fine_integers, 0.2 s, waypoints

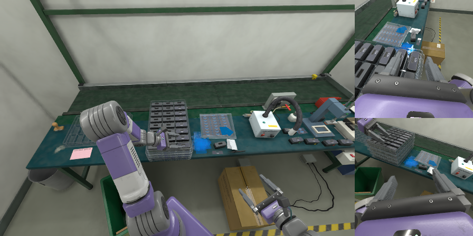R 372 -52 279, 46 79 -40, 88 -35 31, 94. L 365 343 207, 72 -46 -52, -61 -77 -17, 62. Camera 29 52 909, 50 43 -75, 66 -75 0
37184,-5222,27885,-18048,-15161,-14474,9400,36537,34325,20667,24052,-9695,14406,6200

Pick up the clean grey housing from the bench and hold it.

37186,-5240,27885,-18041,-15159,-14474,9400,41223,31871,20618,24490,-9128,13585,6200
